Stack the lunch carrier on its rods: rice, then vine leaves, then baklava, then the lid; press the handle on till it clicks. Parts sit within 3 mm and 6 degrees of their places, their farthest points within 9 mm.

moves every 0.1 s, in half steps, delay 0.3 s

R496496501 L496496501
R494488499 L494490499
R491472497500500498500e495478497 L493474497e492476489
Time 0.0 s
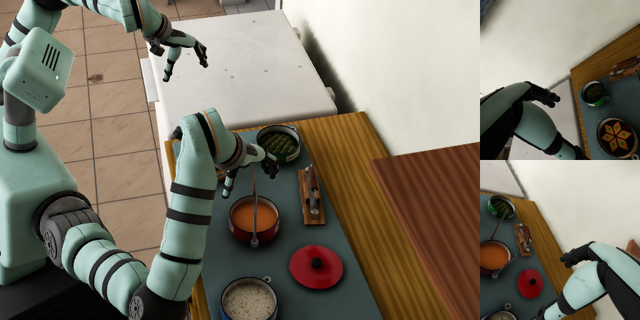C544 R507695443500600500580500560081t513490603i518589604m503590605e471705383 L472692527500600501420500441080t513510603i518411604m503410605e395661559

R491456497502500498500e488458492 L491456497502500498500e487454484
R491446495e484442491 L489444496e487448482
R491448497e487442494 L493448497e493456485
R496454503e487444494 L500454502e498460488
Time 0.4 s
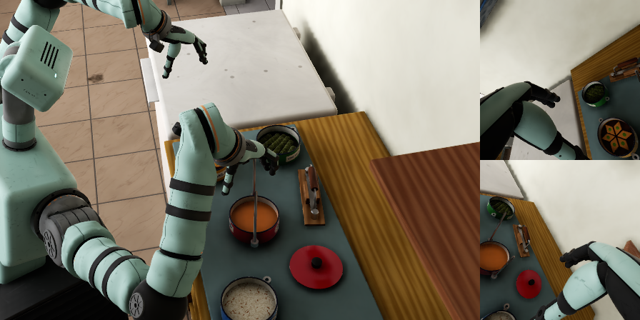C544 R507688443501600501580499560081t513490603i518589604m503590605e470699382 L471684526501600501420501441080t513510603i518411604m503410605e393655557

R503458504e487444494 L503460506e499462492
R505468503e488452492 L503470508498500500500e499466496
R503482504498500500500e492466491 L501484506e502474500
R498494502 L498496502500500500500
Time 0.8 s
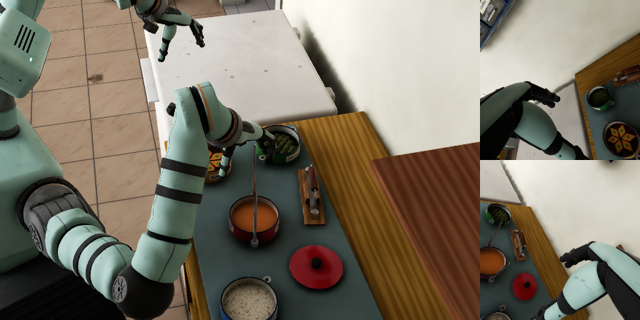C544 R507678443500600500580499560081t513490603i518589604m503590605e466686381 L472675526500600501420501441080t513510603i518411604m503410605e391645554

L498500500
R498498502
hold
hold
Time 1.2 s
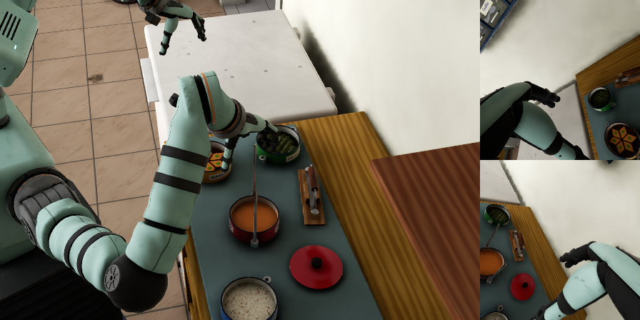C544 R507678443500600499580500560081t513490603i518589604m503590605e465682380 L472674527500600501420500441080t513510603i518411604m503410605e391642554

B499504500
B495514500
B491528500
B487541500
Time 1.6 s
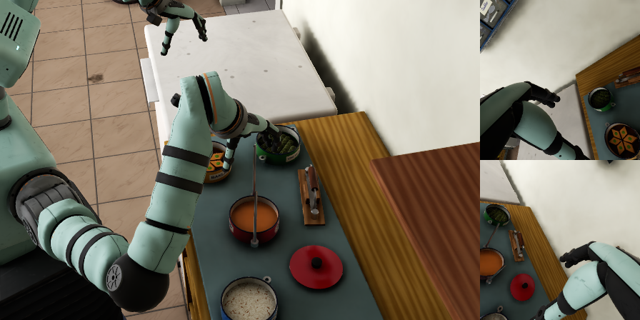C544 R507678443500600500580500560081t513490603i518589604m503590605e465682380 L472674527500600501420500441080t513510603i518411604m503410605e391642555

B484550500
B483553500
B484550501
B487542501
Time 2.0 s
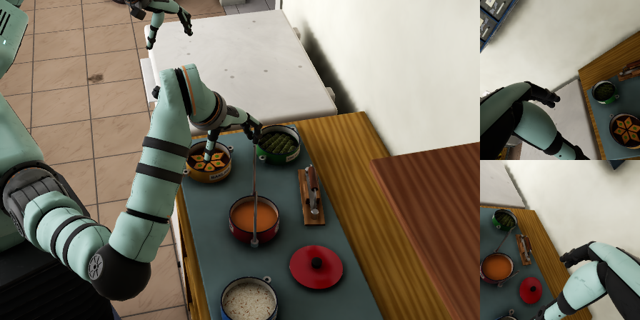C544 R493678454500600500580500560081t513490603i518589604m503590605e451681390 L458674537500600501420500440080t513510603i518411604m503410605e375642566

B491531500
B495516500
hold
hold
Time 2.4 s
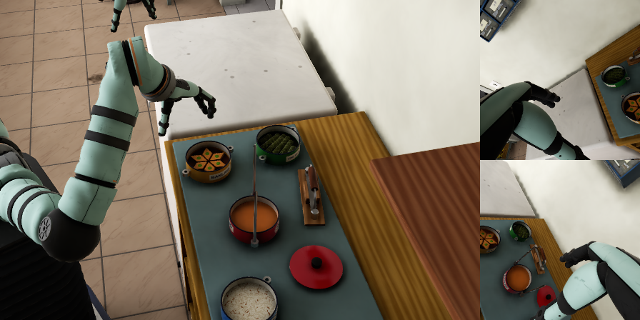C544 R475677467501600499580500560081t513490603i518589604m503590605e435682402 L440674550501600500420501440080t513510603i518411604m503410605e361642576

hold
hold
hold
hold
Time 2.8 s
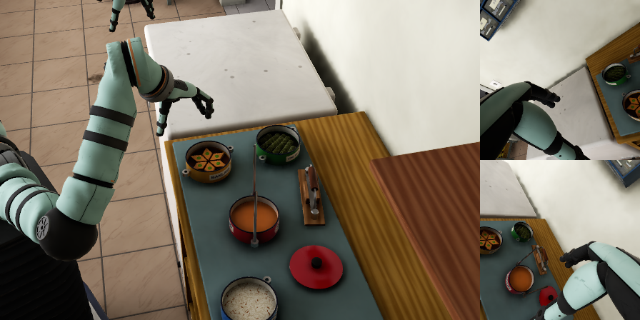C544 R477678465500600500580500560081t513490603i518589604m503590605e434682403 L442674549500600501420500440080t513510603i518411604m503410605e360642577

hold
hold
R499500496
R499508494499506496500t500506501i500494501m500494500
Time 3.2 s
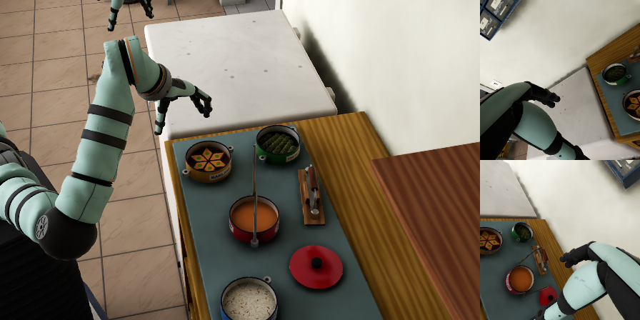C544 R476677467500600499580500560081t513490603i518589604m503590605e434682403 L440674550500600501420501440080t513510603i518411604m503410605e360642577

R501520492501512492500t500511501i500489501m500488500
R503540483500520488500t500511501i500487501m500488500
R510558474499526484500t500512500i500489500m500488500
R513568469501530482500t500511500i500489500m500488500
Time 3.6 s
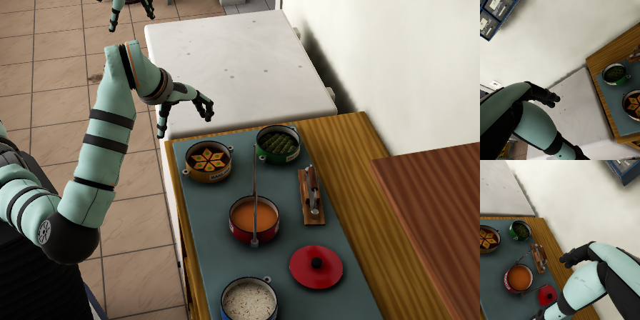C544 R477681465504600500584497554070t513498605i518580606m503581605e435686402 L441674549500600501420500440080t513510603i518411604m503410605e360642577

R513570469501532482500t500512500i500490500m500488500
R513568469499532482500t500512500i500489500m500488500
R513568471499532482500t500511500i500488500m500488500
R511568472501532482500t500510500i500494500m500495500
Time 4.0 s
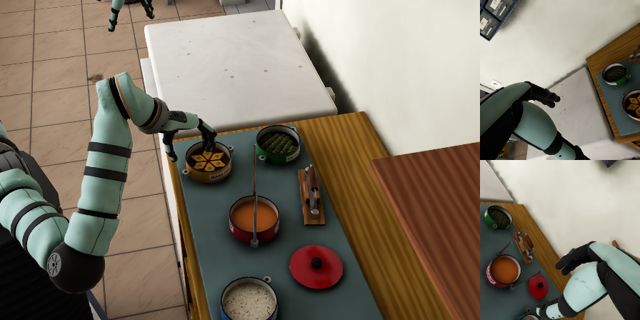C544 R481695459516599498592486536046t513509605i518568606m503568605e435703398 L441674549500600501420500440080t513510603i518411604m503410605e360642577

R511570470501532482500t500503500i500495500m500495500e482582499
R513570469501532482500t500503500
R515570471501530482500t500504499i500495499m500497499
R515570471499532482500t500502500i500499500m500499500
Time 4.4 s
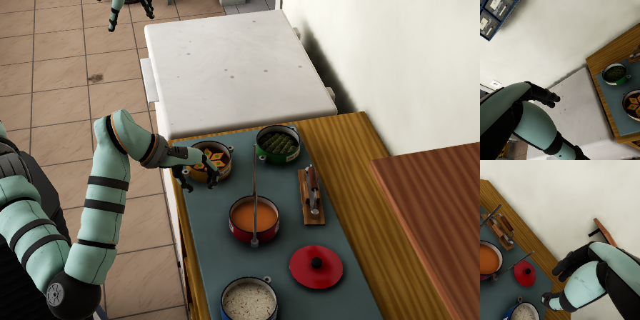C544 R484711452529596493595472513025t513520605i518558606m503559605e431720395 L441674549500600501420501440080t513510603i518411604m503410605e360642577

R513570471499532482500
R513568471501532480500
R513568471501532480500
R515570471499532480500
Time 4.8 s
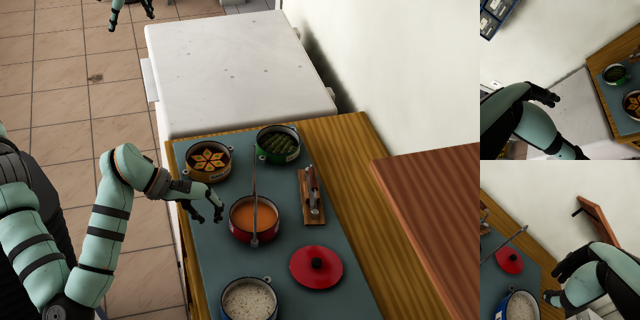C544 R489730444540590485590458487021t513522605i518556606m503556605e424737396 L441674549500600501420500440080t513510603i518411604m503410605e360642577

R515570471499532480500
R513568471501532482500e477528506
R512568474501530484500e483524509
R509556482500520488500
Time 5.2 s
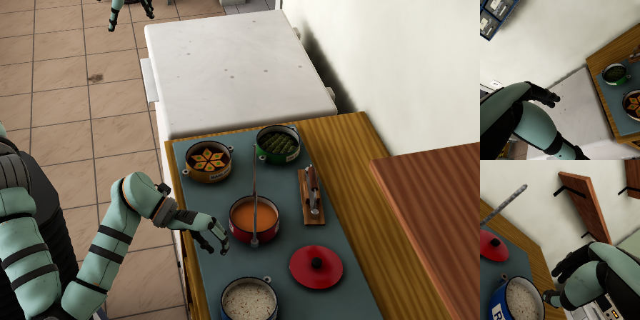C544 R493744438548584475579447469021t513522605i518556606m503556605e416748398 L441674549500600501420501440080t513510603i518411604m503410605e360642577

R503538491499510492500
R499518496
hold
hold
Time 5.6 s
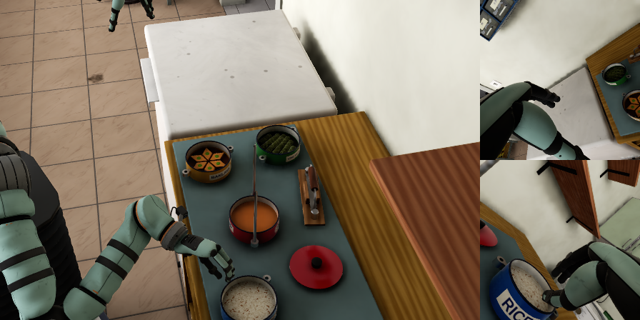C544 R495757434551580468568440457021t513522605i518556606m503556605e413752399 L441674549500600501420500440080t513510603i518411604m503410605e360642577

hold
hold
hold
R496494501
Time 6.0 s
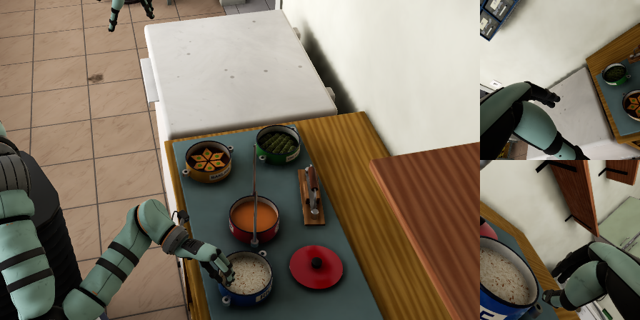C544 R495758434551580467567440457021t513522605i518556606m503556605e412752399 L441674549500600501420501440080t513510603i518411604m503410605e360642577

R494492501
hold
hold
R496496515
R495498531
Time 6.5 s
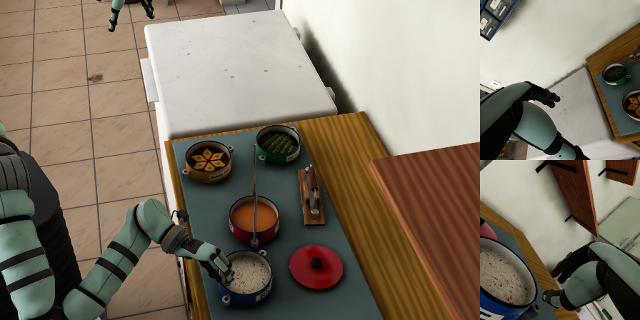C544 R495757434551580467567440457021t513522605i518556606m503556605e412752400 L441674549500600501420500440080t513510603i518411604m503410605e360642577

R494498550
R493500566e530538556
R491508566e526534556
R492518556e516528548
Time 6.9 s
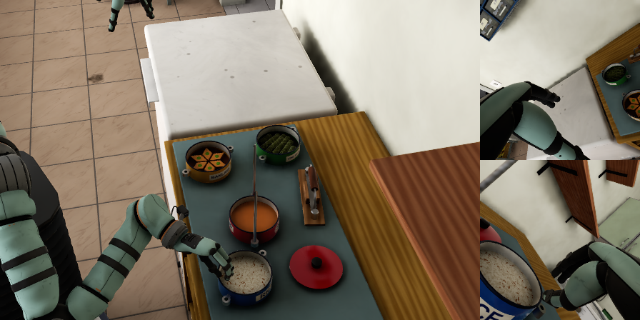C544 R495757440551580467567440457021t513522605i518556606m503556605e415757405 L441674549500600501420501440080t513510603i518411604m503410605e360642577

R495526531502502500500e504514524
R497532509e496504503
R496532501
R496526499
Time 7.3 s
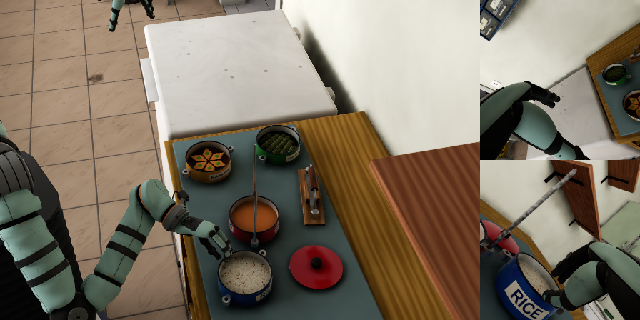C544 R494762452550580467567440456021t513522605i518556606m503556605e419763415 L441674550500600501420500440080t513510603i518411604m503410605e360642577

R498512500
R498502500
hold
hold
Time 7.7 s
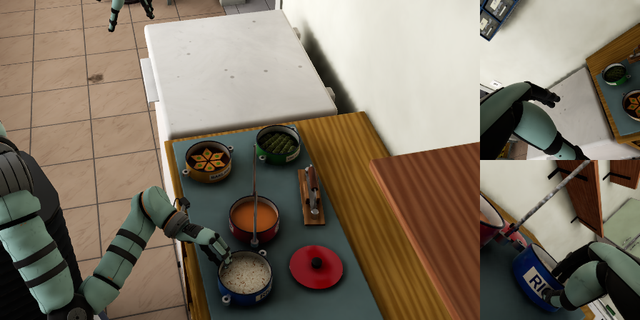C544 R494768452550580467567440456021t513522605i518556606m503556605e417763414 L441674549500600501420501440080t513510603i518411604m503410605e360642577

Rt501507500i500495500m500494500
Rt502515497i500490497m500491496
Rt502516496i500490497m500491496
Rt502517494i500491497m500491496
Rt502517493i500491496m501491495
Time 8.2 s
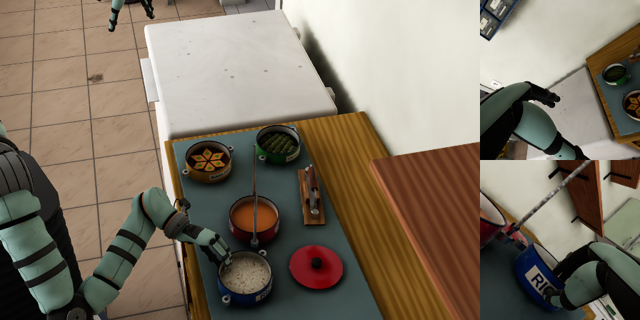C544 R494768452550580467567440456015t513526605i518553606m503553605e417763414 L441674549500600501420501440080t513510603i518411604m503410605e360642577

Rt502517492i500491496
Rt502517491i499491496
Rt501517492
hold
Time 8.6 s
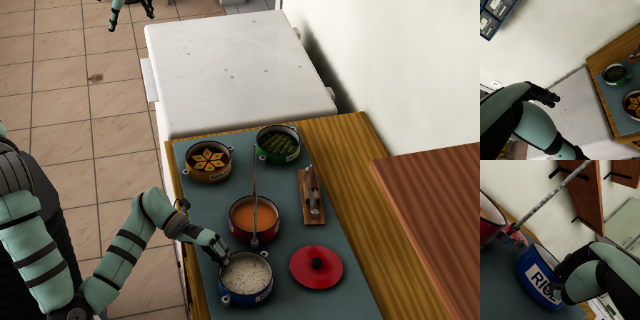C544 R494768452550580468567440456001t514534603i519546603m504548603e417763414 L441674549500600501420500440080t513510603i518411604m503410605e360642577

Rt501516493m499493496
hold
hold
R496484501
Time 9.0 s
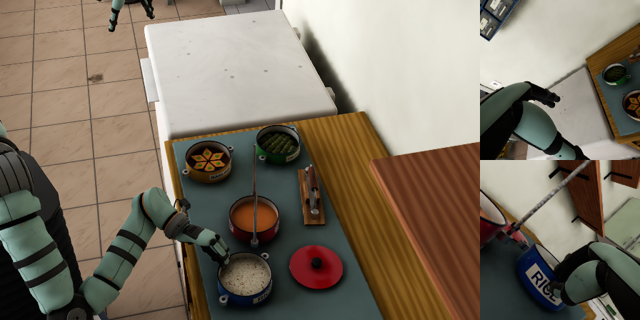C544 R494768452550580468567440456000t514534602i518547603m505548603e417763414 L441674549500600501420500440080t513510603i518411604m503410605e360642577

R496472501
R496458501
R496446503
R496452503t501513495e517494505
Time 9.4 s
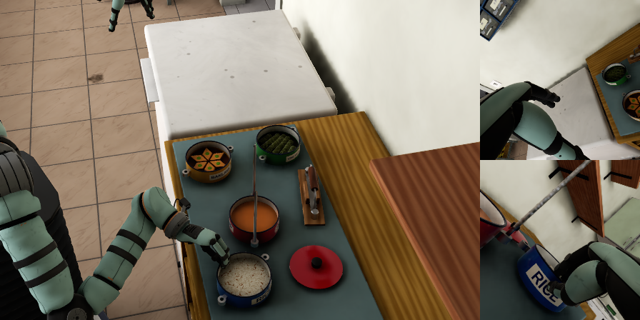C544 R494766452550580468567440456001t514534602i518547604m503548603e417763414 L441674549500600501420500440080t513510603i518411604m503410605e360642577

R496466501e514492500
R498480498498500498500e508498501
Rt501514494
Ri499492497
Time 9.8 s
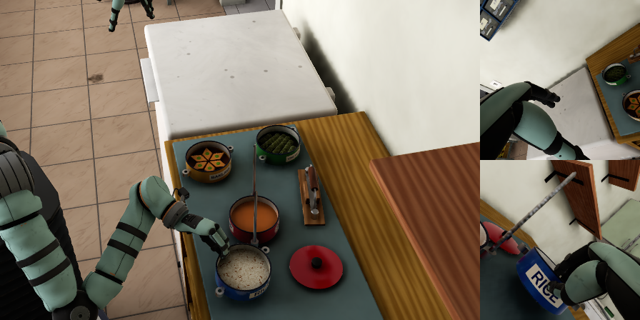C544 R494758452550580468567441456001t514534603i518548604m503548603e420763416 L441674549500600501420500440080t513510603i518411604m503410605e360642577

hold
R496492503
R505480503499496496500
R515466505497492496500
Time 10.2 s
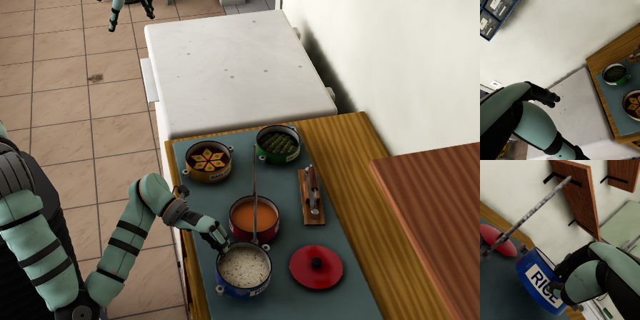C544 R494757452550580467567440456001t514534603i518548604m503548603e420763416 L441674549500600501420500440080t513510603i518411604m503410605e360642577

R528448507497488496500
R540430509499484496500e545456490
R549418512499482496500e553444487
R551414513497480494500e553438487
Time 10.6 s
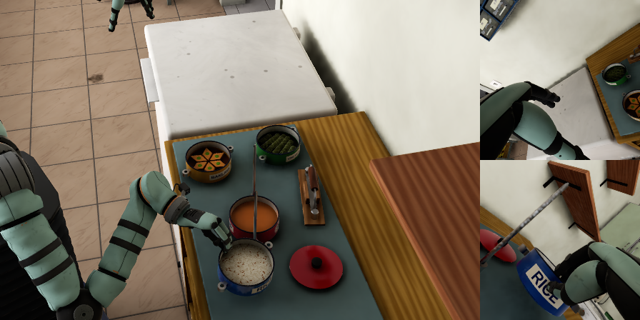C544 R498751453553579470569439460002t514534603i517548604m503548603e424760416 L441674549500600501420501440080t513510603i518411604m503410605e360642577

R547412514497478494500e546434486
R546410518499476494500e542432487
R535408526499474494500e537432490 L494496501
R521412539497470494500e531440493
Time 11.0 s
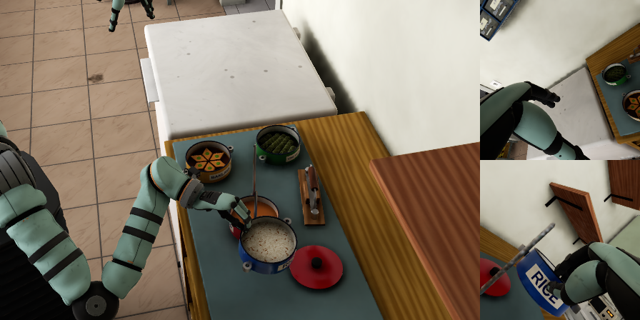C544 R510734456558578477573438472002t514534603i517548604m503548603e435747413 L441674549500600501420500440080t513510603i518411604m503410605e360642577

R499424551499468492500e522454496
R474442563499466492500e514470500
R449462570499468492500e509486503
R433482569499472494500e505502507
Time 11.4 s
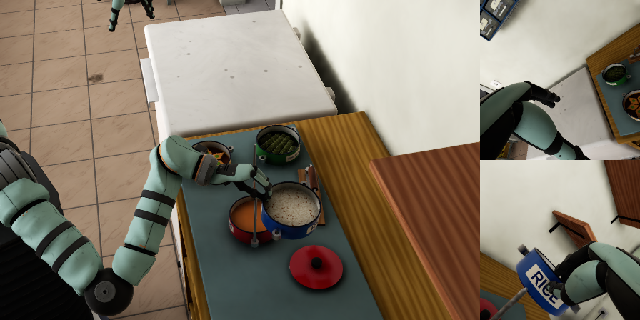C544 R516718462563576488575435486001t514534603i517548604m503548603e442735412 L441674549500600501420500440080t513510603i518411604m503410605e359642577

R428498565499476494500e504512511
R431508559499480496500e502516514
R448514541500486498500
R468514524500492498500
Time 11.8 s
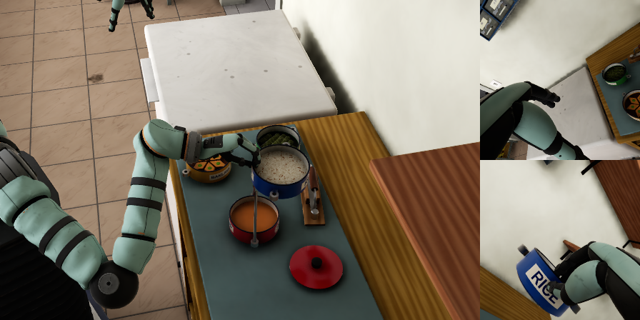C544 R504712479568573503573432505002t514534603i517548604m503548603e444734414 L441674550500600501420500440080t513510603i518411604m503410605e359642577

R481510509500496498500
hold
R496494501
hold
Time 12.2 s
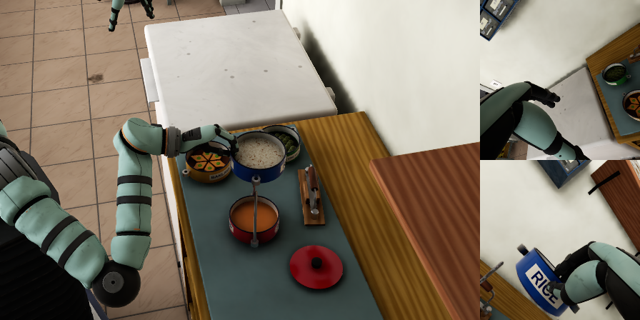C544 R496716486568573507572431510002t514534603i517548604m503548603e443737415 L441674549500600501420500440080t513510603i518411604m503410605e360642577

R496496501
R496498499500496498500
R495504497499490496500
R495514495499488496500
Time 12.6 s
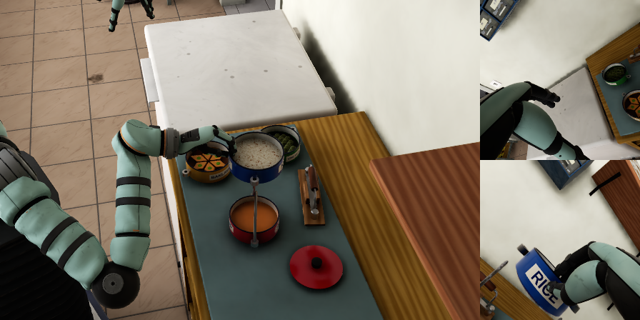C544 R496716486568573508572431510002t514534603i517548604m503548603e443737415 L441674549500600501420500440080t513510603i518411604m503410605e360642577

R495524495501490496500
R495528497501494496500
R496528501
R494534503e484514493
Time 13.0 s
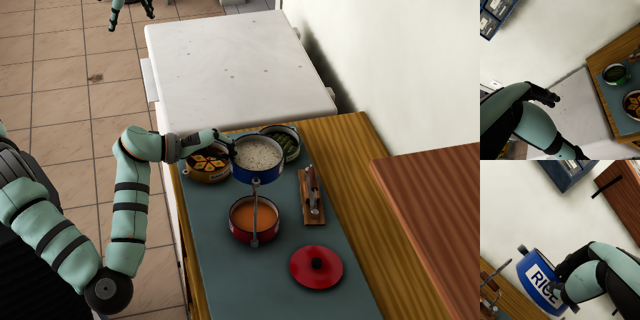C544 R496720485568572513570430516002t514534603i517548604m503548603e438737409 L441674549500600501420500440080t513510603i518411604m503410605e360642577

R494544501e480516491
R496558499e474524490
R496568499e470528491
R496572499e468528493
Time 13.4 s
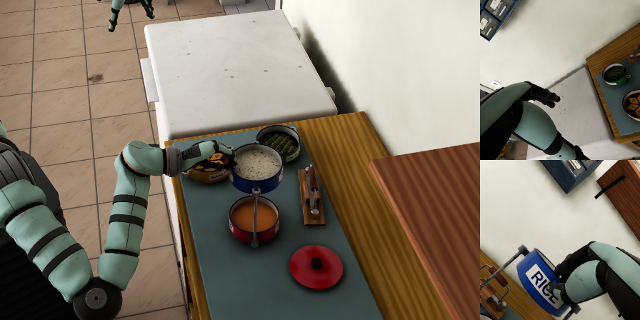C544 R496728485569571513569430516002t514534603i517549604m503548603e434741407 L441674550500600501420500440080t513510603i518411604m503410605e360642577

R496570501e471526497
R496570501e473526499
R496564501e478524500
R494544501
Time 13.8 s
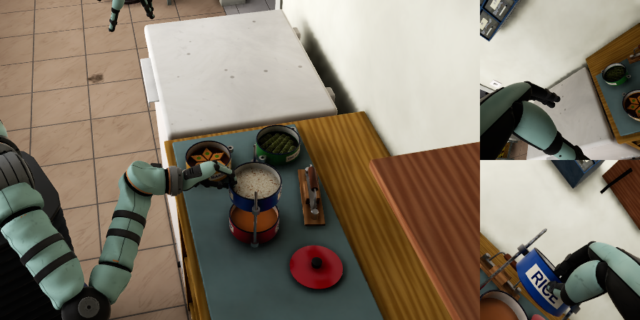C544 R496744485569571513569430516002t514534603i517549604m503548603e427747405 L441674549500600501420501440080t513510603i518411604m503410605e360642577

R494524501
R496508499
hold
hold
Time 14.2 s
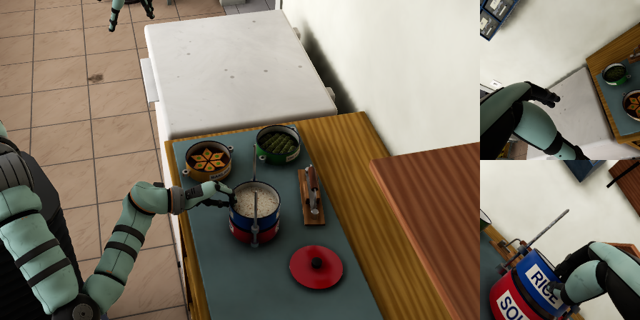C544 R496757485569571513569430516002t514534603i517549604m503548603e423751405 L441674549500600501420500440080t513510603i518411604m503410605e360642577

hold
R498496500500500500500t501510496i500493498m500495497
Rt500503499i500498499m500498499
Rt500499500i500501500m500501500
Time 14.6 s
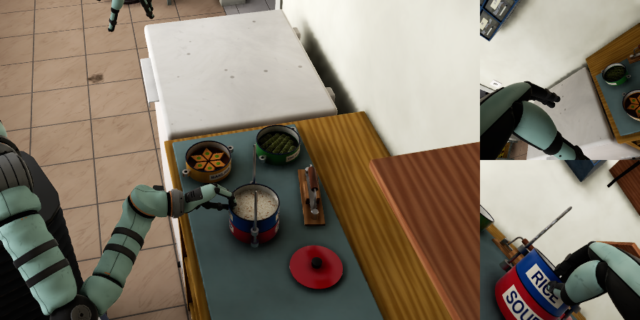C544 R496758485569571514570430516001t514534602i517549604m503548603e423751405 L441674549500600501420501440080t513510603i518411604m503410605e360642577

Rt500498500
R498494500t500498500i500501500m500502500
Rt500498500i500502500m500502500
Rt500496500i500503500m500503500
Ri500503500
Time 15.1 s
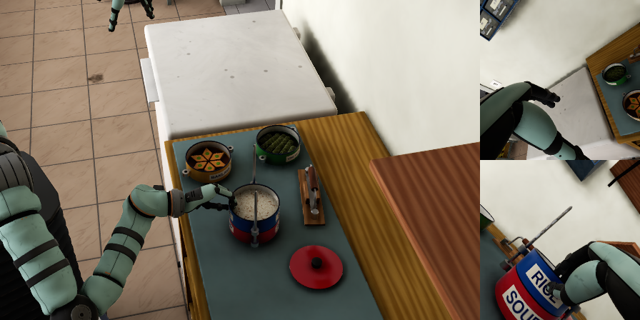C544 R496758485569572514570430516005t514533603i518551605m503550603e423751405 L441674549500600501420500440080t513510603i518411604m503410605e360642577

Rt500496501i500501500m500501500
R498494500t499496501i500501500m500501501
R496478501t499495501i500501500m500502501
R499462508t499496501i500502500m500502501
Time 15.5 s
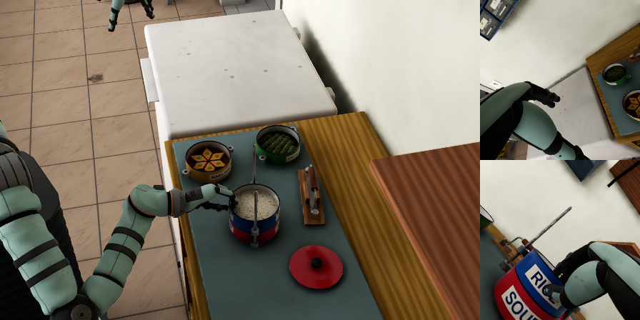C544 R496757485569571514570430516013t514528603i518554605m503553603e423751405 L441674549500600501420500440080t513510603i518411604m503410605e360642577

R507458537500506502500t499497501
R514462571501512504500m501501501e555536594
R521474596499514504500e558542626
R523484608501514504500e549538642
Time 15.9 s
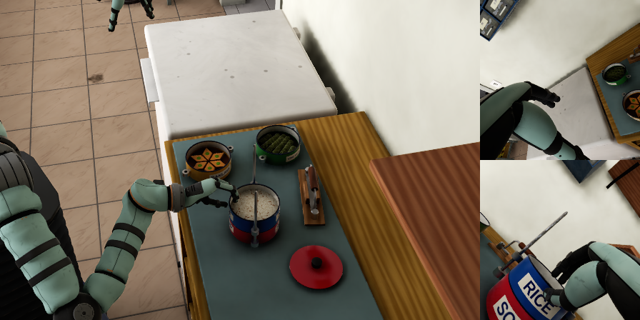C544 R498751490568572512571431514019t513523604i518556605m503555604e427753410 L441674549500600501420501440080t513510603i518411604m503410605e360642577

R523492610501514506500e539528643
R521494608501516506500e529514641
R521498608501516504500e522500636
R523504608501516504500e514488629
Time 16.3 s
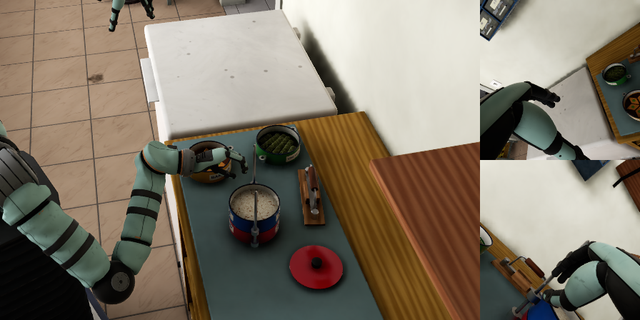C544 R504749513566575504575434505020t513523604i518556605m504556605e438761440 L441674550500600501420500440080t513510603i518411604m503410605e360642577

R522508606503516506500e507478625
R522512606503514506500e503466619
R522518602501514504500e499456612
R520522592501514504500
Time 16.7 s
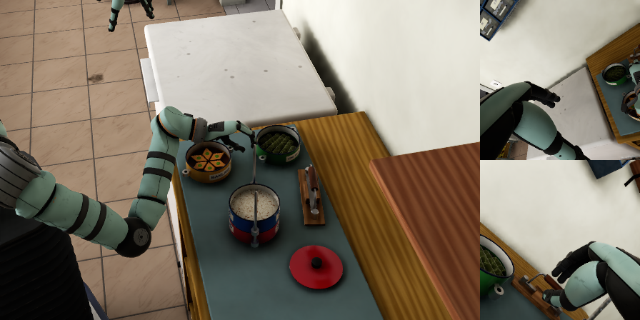C544 R508750534563577497577437496020t513523604i518556605m504556605e442758469 L441674549500600501420501440080t513510603i518411604m503410605e360642577

R513526563503508504500
R506528533502504502500
R504518510
hold
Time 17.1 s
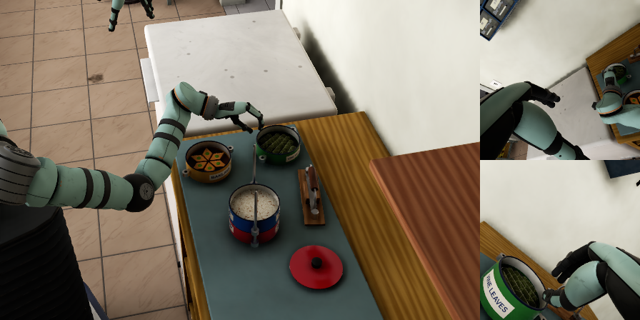C544 R513755553560580491579439489020t513523604i518556605m504556605e440749491 L441674550500600501420500440080t513510603i518411604m503410605e360642577

hold
hold
hold
hold
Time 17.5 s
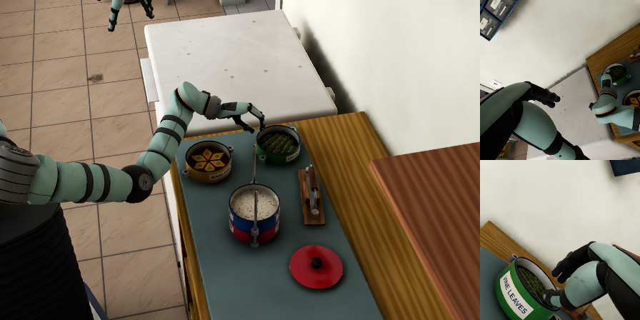C544 R513758555560580491579440488020t513523604i518556605m504556605e440749493 L441674549500600501420501440080t513510603i518411604m503410605e359642577

R498498498
hold
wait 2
R498508498
R498520498
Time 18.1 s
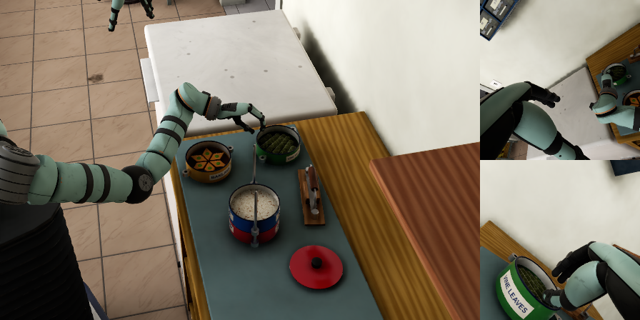C544 R513758555560580491579440488020t513523604i518556605m504556605e440749492 L441674550500600501420500440080t513510603i518411604m503410605e360642577

R498528498
R498532498
R498530498
R498522498
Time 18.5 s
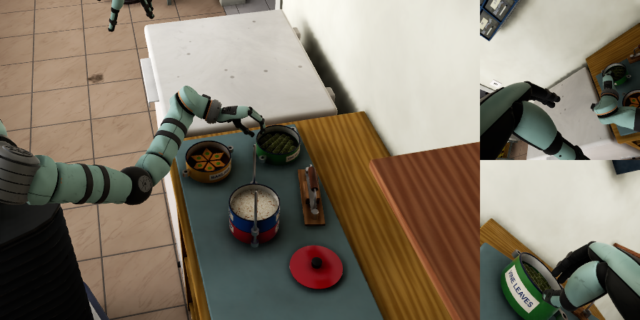C544 R513763554560580491579440488020t513523604i518556605m504556605e439750492 L441674550500600501420501440080t513510603i518411604m503410605e360642577

R498510498
hold
hold
hold
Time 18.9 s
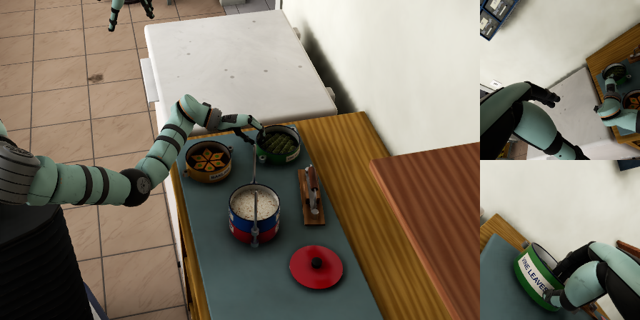C544 R514768554560580491579439488020t513523604i518556605m504556605e438751492 L441674550500600501420501440080t513510603i518411604m503410605e360642577

Rt500509500i501495500m499494500
Rt502515497i501490497m500491496
Rt502515496m500491496
Rt503517494i499491497m501491496
Rt502517492i499491496m500491495
Rt502517492
